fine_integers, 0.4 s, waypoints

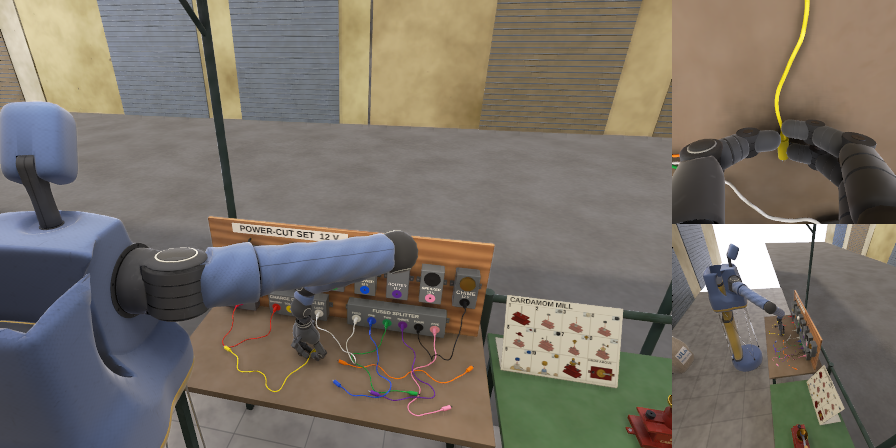R 577 -402 13, 13 -6 -99, 45 90 0, 3, tips 0 -15 158, 15 6 160, -15 14 161. Base. Camera -585 -667 1197, 88 12 -46, 13 -99 -1
57677,-40184,1299,6873,29236,-520,331,0,-1544,15819,1517,630,16007,-1517,1444,16053,0,0,0

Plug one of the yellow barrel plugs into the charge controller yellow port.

60964,-35543,8315,5553,29481,-332,0,0,-846,15523,1517,33,15710,-1517,742,15752,-1,-4,1
